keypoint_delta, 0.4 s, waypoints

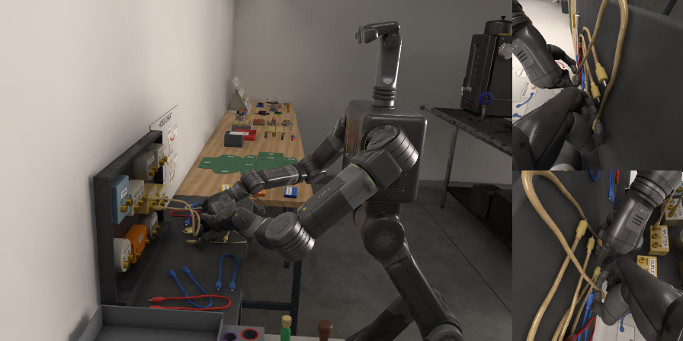R -154 664 1518, -63 69 36, -49 0 -87, 0, tips 16 36 106, 20 53 109, 6 45 63, -10 43 55, -22 42 51. L -174 691 1398, -72 69 -5, 8 2 -100, 7, tips 16 -31 106, 18 -63 107, 6 -44 74, -10 -40 66, -21 -39 60. Base. Camera 1513, 1 29 96, 100 -4 0

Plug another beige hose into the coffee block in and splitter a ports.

R500500500502500505497500497t502510495i501489493m500499500r500500500l501499501 L500506499501501505502502492t501496500i500505500m500500500r500500500l500500500 B500500500
